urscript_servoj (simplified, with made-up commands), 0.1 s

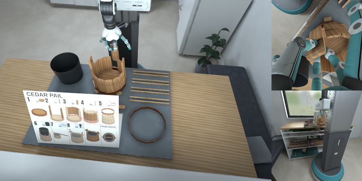R joints 0 18 136 2 28 13, 413 4 1035, -2 2 -100, 96 -27 -3, 8, tips 0 -12 146, 89 -29 145, 7 10 146, -7 10 146, -98 -32 141. Torso joints 841. Base. Camera 1164 150 1704, -56 -1 -83, -3 100 2
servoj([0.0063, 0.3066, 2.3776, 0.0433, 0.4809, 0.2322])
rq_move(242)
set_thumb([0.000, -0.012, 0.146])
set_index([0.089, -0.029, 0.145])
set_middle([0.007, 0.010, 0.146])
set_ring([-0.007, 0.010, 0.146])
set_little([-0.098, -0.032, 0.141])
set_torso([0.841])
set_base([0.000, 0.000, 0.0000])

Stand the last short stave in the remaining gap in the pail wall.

servoj([0.0039, 0.3946, 2.3714, 0.0479, 0.3929, 0.2274])
rq_move(255)
set_thumb([0.000, 0.007, 0.134])
set_middle([0.006, -0.003, 0.140])
set_ring([-0.005, -0.004, 0.139])
set_little([-0.100, -0.033, 0.141])
